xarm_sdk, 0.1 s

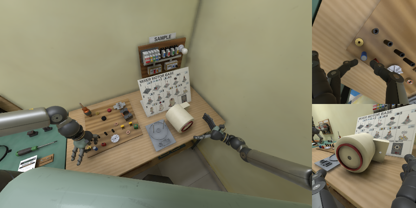R 518 -244 894, 46 88 -8, 88 -47 0, 126, tips 0 -97 130, 23 95 133, 0 94 133, -23 94 134. L 301 419 895, -2 1 -100, 91 -41 -3, 28, tips 0 23 145, 23 -103 129, 0 -22 146, -23 -101 131. Base. Head 7 51. Camera 129 9 1571, 62 7 -78, 11 -99 0
right.set_servo_cartesian([517.9, -244.2, 894.4, 179.5, -85.4, 62.7])
right.set_gripper_position(850)
right.move_thumb(0.0, -96.5, 130.2)
right.move_index(23.0, 94.5, 133.3)
right.move_middle(0.0, 94.2, 133.4)
right.move_ring(-23.0, 93.8, 133.6)
left.set_servo_cartesian([301.0, 419.2, 894.9, -178.6, 0.1, 65.6])
left.set_gripper_position(187)
left.move_thumb(0.0, 23.4, 144.5)
left.move_index(23.0, -102.5, 129.0)
left.move_middle(0.0, -22.0, 146.2)
left.move_ring(-23.0, -101.1, 130.6)
base.move(0.0, 0.0, 0.0)
head.move(6.6, 51.0)

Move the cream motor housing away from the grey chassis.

right.set_servo_cartesian([512.8, -236.7, 894.5, 178.6, -85.2, 60.5])
right.move_thumb(0.0, -95.2, 131.2)
right.move_index(23.0, 94.1, 133.0)
right.move_middle(0.0, 94.1, 133.0)
right.move_ring(-23.0, 94.2, 133.3)
left.set_servo_cartesian([301.0, 419.3, 894.9, -178.6, 0.2, 65.6])
left.move_thumb(0.0, 24.0, 144.3)
left.move_index(23.0, -102.8, 128.6)
left.move_middle(0.0, -22.2, 146.2)
left.move_ring(-23.0, -102.8, 128.7)
